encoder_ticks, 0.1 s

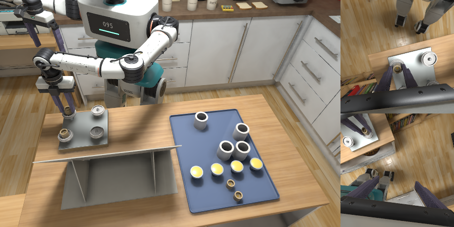R joints 110 69 -71 136 -56 109 -106, 259 -259 232, 0 0 -100, 0 -100 0, 128. L joints 90 0 -86 75 88 -94 -80, 457 -62 93, 0 0 -100, -43 90 0, 35. Torso joints 367. Base. Camera 928 560 837, -63 -20 -75, -35 93 5
3301,2835,1237,3600,1408,3290,846,128,3067,2048,1075,2900,3054,976,1138,35,367,0,0,2048

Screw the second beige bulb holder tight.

3301,2835,1237,3600,1408,3290,846,128,3059,2048,1085,2901,3044,968,1445,35,367,0,0,2048
